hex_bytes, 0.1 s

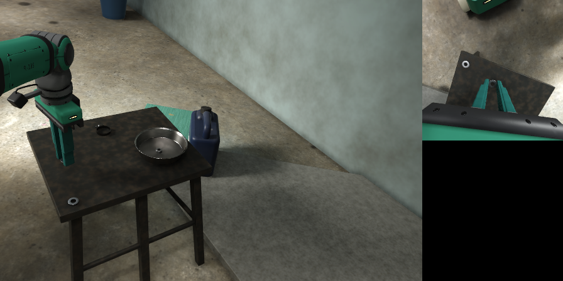R -280 571 659, 1 100 1, -73 0 68, 23. Camera 1054, 9 58 81, 99 -15 0

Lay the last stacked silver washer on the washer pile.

8686F4804800800800D6A
